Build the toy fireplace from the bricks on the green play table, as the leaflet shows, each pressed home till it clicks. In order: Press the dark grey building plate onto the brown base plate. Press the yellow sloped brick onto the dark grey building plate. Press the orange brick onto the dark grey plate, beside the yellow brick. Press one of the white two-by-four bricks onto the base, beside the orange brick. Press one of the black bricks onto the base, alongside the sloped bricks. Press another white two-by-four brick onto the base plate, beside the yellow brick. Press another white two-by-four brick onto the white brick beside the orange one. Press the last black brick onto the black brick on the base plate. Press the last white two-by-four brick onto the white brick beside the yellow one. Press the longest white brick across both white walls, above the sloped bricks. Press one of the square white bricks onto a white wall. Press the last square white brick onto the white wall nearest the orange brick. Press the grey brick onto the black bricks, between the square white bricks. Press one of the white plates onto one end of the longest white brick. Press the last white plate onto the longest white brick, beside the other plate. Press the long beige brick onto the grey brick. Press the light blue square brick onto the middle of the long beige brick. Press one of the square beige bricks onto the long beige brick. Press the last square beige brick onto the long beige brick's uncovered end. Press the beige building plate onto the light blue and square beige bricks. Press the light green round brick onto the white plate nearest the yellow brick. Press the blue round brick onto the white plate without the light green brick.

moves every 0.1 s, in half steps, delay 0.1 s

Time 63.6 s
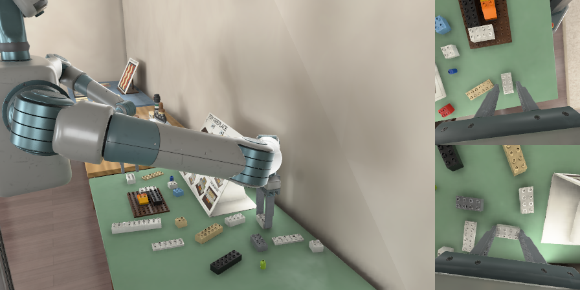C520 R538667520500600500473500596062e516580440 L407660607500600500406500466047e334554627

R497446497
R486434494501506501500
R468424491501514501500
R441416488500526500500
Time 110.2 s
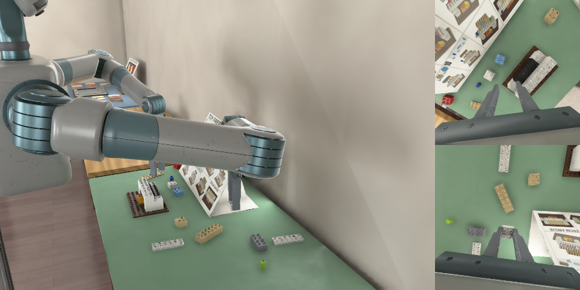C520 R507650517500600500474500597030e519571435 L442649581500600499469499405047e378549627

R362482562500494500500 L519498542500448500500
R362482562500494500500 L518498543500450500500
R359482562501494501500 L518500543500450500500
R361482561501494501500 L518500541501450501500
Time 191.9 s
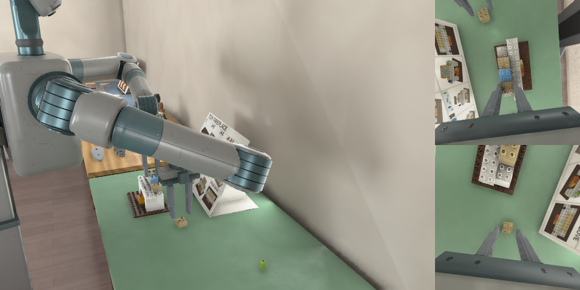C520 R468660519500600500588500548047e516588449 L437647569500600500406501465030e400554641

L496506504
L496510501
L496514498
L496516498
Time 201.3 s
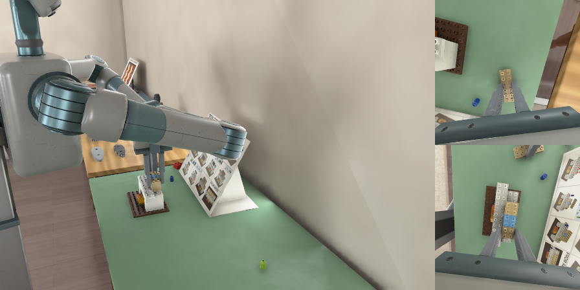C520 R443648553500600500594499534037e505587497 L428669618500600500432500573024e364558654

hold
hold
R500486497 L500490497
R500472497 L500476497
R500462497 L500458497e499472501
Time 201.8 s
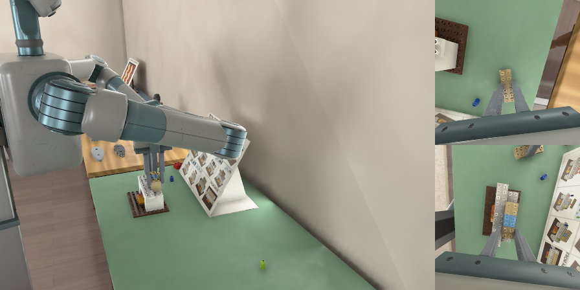C520 R443647554500600500594500534037e505586497 L428668618500600499432501574024e364558654

R502460496 L499442496
R515458481 L502432487501494501500
R533462465 L505424476501486501500
R558472436 L509418454501474501500
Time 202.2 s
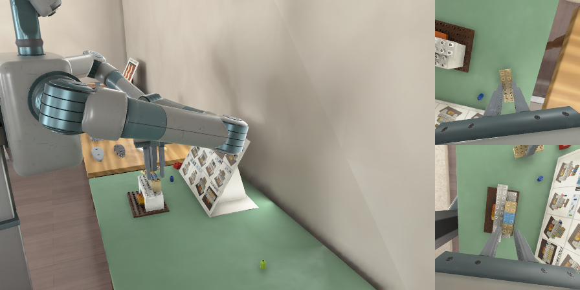C520 R445640552500600500594499534037e507582495 L428658617500600500430500572024e363552654

R581486416500500500494 L513416437501464501500
R596496400 L515414424500456500500
R602504392 L515414419500454500500
R603508391e541480336 L515424419500452500500e553464487
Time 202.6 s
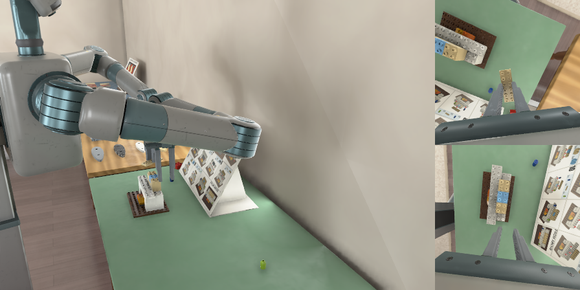C520 R458639538500600501594499534031e515579475 L431645606501600500416500555024e367546653

R602514392 L514438417499452501500e559470485
R602518392 L517456417499452501500e569476481
R602520392 L514472417499452501500
R602522392 L517482417500452500500
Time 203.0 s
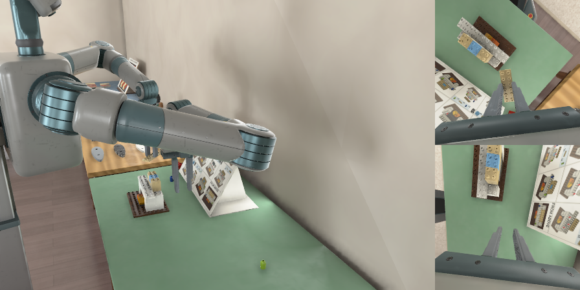C520 R475642521500600501594500534031e519576448 L433637594500600500405500531024e377542650

R602522392 L517486417500450500500
R602522392 L514488417500450500500
R603522393 L514488417500452500500
R603522393499498499500e467470362 L515488419499452501500
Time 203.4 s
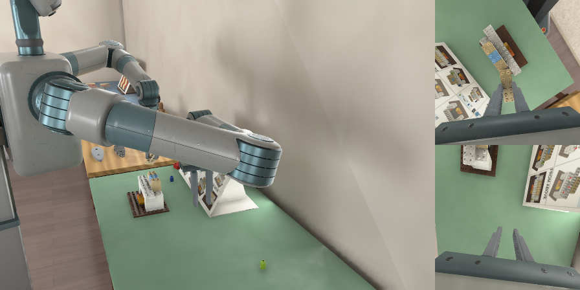C520 R491646504500600501594500534031e516573423 L436635581500600500400500504024e389542646

R602522395e464468376 L515488419497452500500
R602522395 L515488419499452499500
R600522393 L515492421499452499500
R600522393 L513504434500460500500
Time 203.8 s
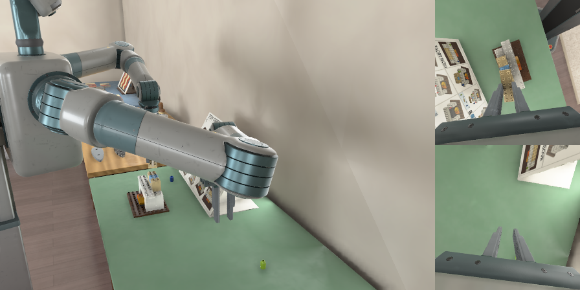C520 R508650487500600500594500535031e510569403 L439633568500600500402500478024e401543640

R600522393 L508516449500470500500
R602522395 L503526470
R600522399 L498526486
R579528418 L497522497499496499500
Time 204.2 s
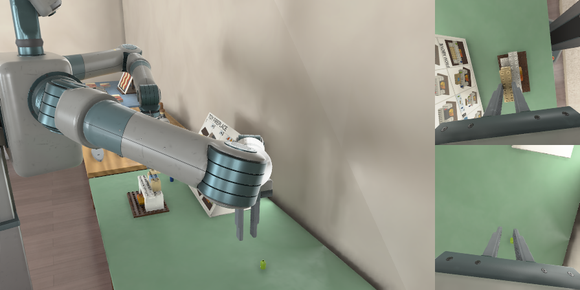C520 R524654470500600500594500535031e503565390 L440637561500600500406500466024e407546636

R556536439 L497518500
R530536465 L497514500
R514530482 L499510501
R503518494
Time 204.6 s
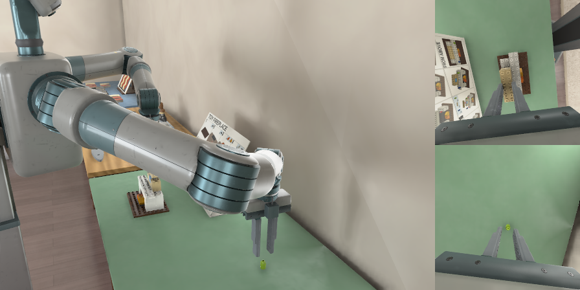C520 R531659463500600500594500535031e501566387 L440639561500600500406500465024e407548636

R500508500500500500500
hold
L497498500
R497498500
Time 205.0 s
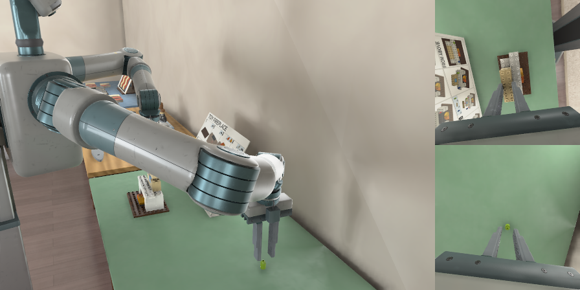C520 R531661462500600500594500535031e501566387 L440640561500600500406500465024e407549636

hold
hold
hold
R497496503 L496500501
R496496504 L494500503
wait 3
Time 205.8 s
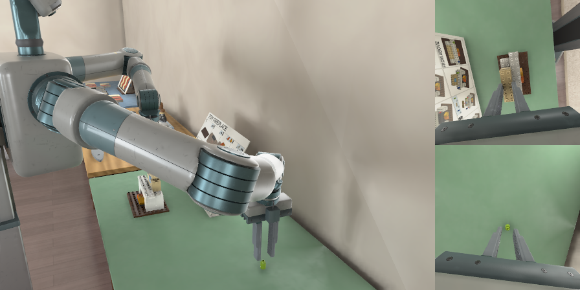C520 R531660463500600500594500535031e501566387 L440640562500600500406500465024e407549636

hold
L496504501
L496510501
L496516501
L496516501e503508497
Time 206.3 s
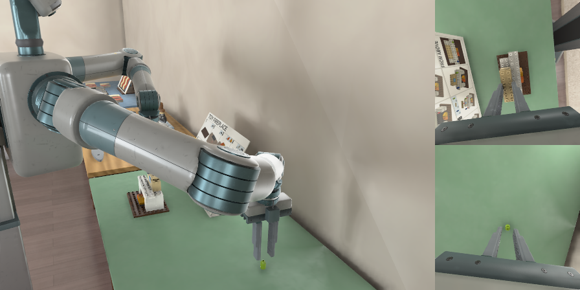C520 R531660463500600500594500535031e501566388 L440641562500600500406500465024e407550636

L497510503
L498504504
L496500501500502500500
L493500498
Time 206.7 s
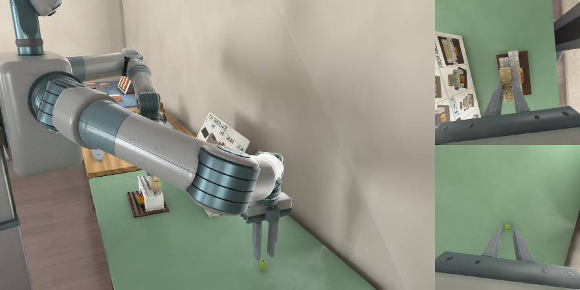C520 R531660463500600500594500535031e501566388 L440642562500600500406500465024e407550636

L496500496
L500500494
L501502499
L500504506
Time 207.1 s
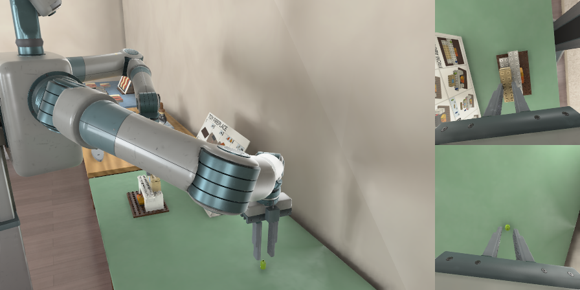C520 R531660463500600500594500535031e501566388 L440642561500600500406500466024e408550636

L497512506
L496522501
L496530501
L496538501
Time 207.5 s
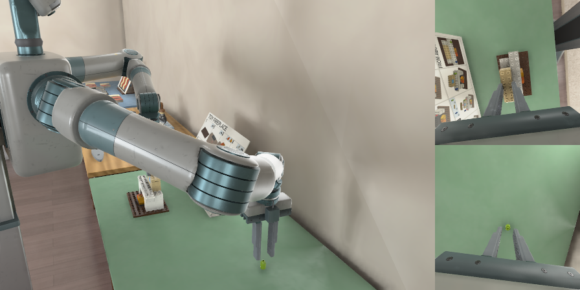C520 R531660463500600500594500535031e501566388 L440643562500600500406500466024e407550636

L496538501
hold
hold
hold
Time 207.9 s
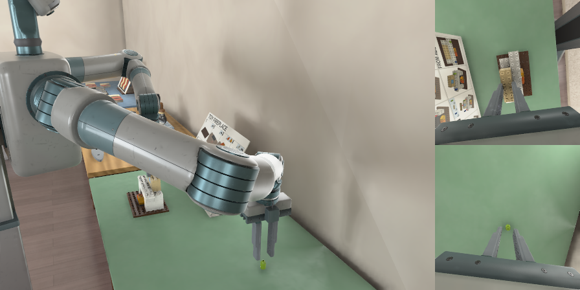C520 R531660463500600500594500535031e501566388 L440643562501600500406501466024e407551636

R498518504 L496516501
R498536507 L496500501
R497546506e508514515 L496496501
R497540503
R497524500
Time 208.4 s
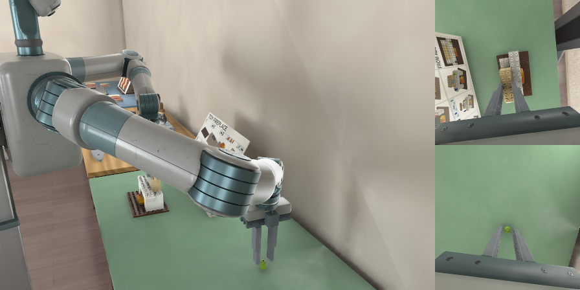C520 R531666463500600500594500535031e502568389 L440643562500600500406500466024e407551636

hold
hold
R497500500500500500469 L497496500500500500513
R499500501
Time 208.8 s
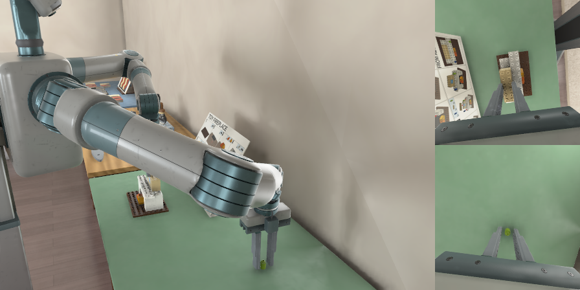C520 R531668463500600500594500535031e502569390 L439643562500600500406500466025e407551636

hold
hold
R497498503 L497498500
R497490500 L497488500
R497478500 L498476504500498500500
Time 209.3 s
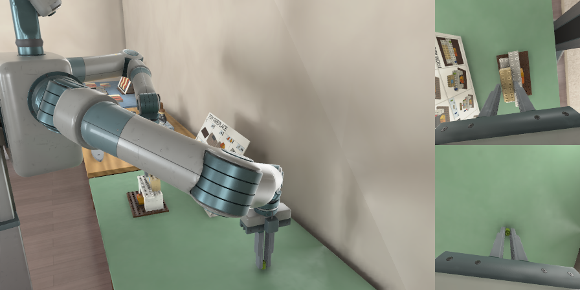C520 R531669464500600500594500535014e502569390 L440643562500600500406500466037e407550636

R497460500 L503466521500496500500
R494446503 L506464546500492500500
R482440513 L516474580500486500500
R466440528 L523486612500480500494e424482541
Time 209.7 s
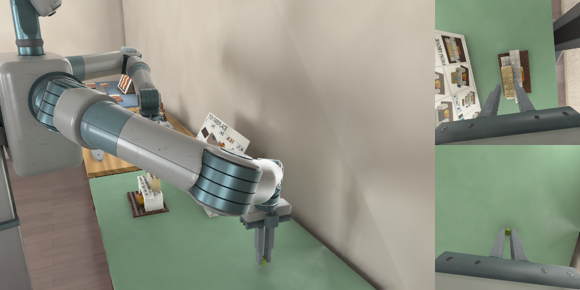C520 R531663464500600501594500535014e502566388 L441638566500600500407500463037e402546639

R438448551 L527496632500476500500e416488544
R413456568 L531504642500476500500e416496541
R398462581e530508548 L531520636500476500500e429508535
R391466588 L528540626501478499500e448522523
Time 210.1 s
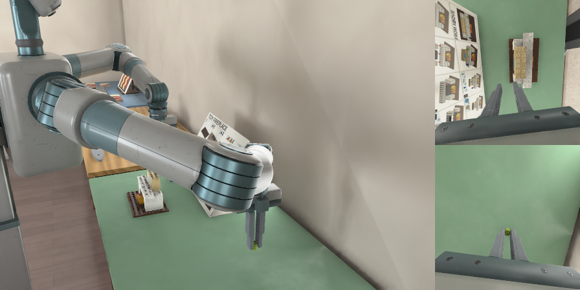C520 R521655472500600500594500535014e504566392 L446638586500600499412499452031e389545646

R388468588 L521572607501482499500e464544517
R386468589 L517596587501486499500e483554508
R386468589500500500500 L511600560501490499500e496558501
R386466589 L507588537
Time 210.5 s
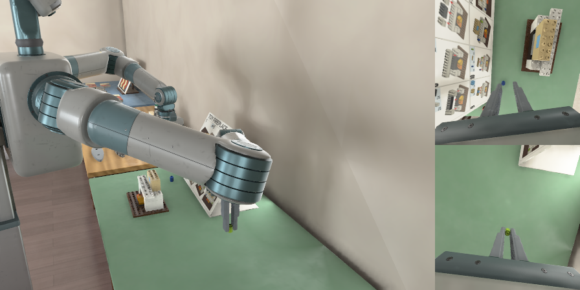C520 R506650484500600500594500535014e509568400 L449647601499600499417499444031e385550648

R386468589 L502566517
R385468588 L498546507
R386468589
R386466589
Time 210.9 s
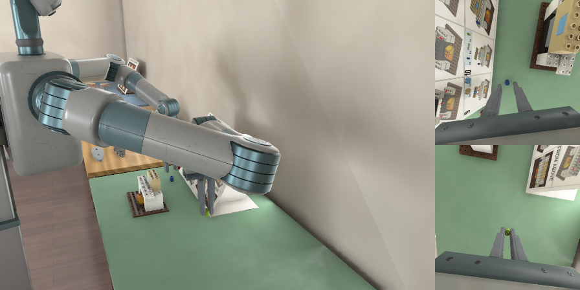C520 R486645500501600500594499535014e517574424 L450660606500600500418500442031e385557648

R386466589e518520667
R386468589e511514670 L499500499
R386468589
R386468589
